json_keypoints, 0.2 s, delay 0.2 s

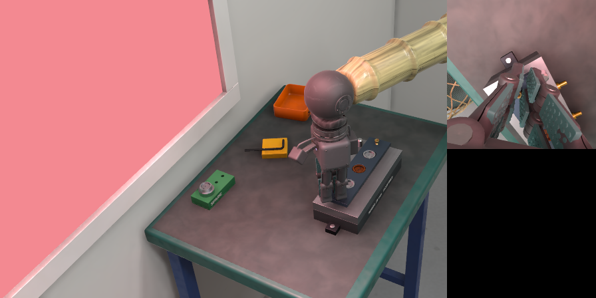R 691 103 889, 0 0 -100, 81 -58 0, 8. Camera 120 808 1746, 61 -48 -62, -69 -71 -13
{"arm": {"points": [690.8, 103.0, 1009.2, 679.5, 110.7, 889.2, 702.1, 94.5, 889.3]}}

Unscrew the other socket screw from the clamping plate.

{"arm": {"points": [688.5, 103.7, 1008.3, 671.2, 112.1, 888.3, 705.4, 96.0, 888.2]}}
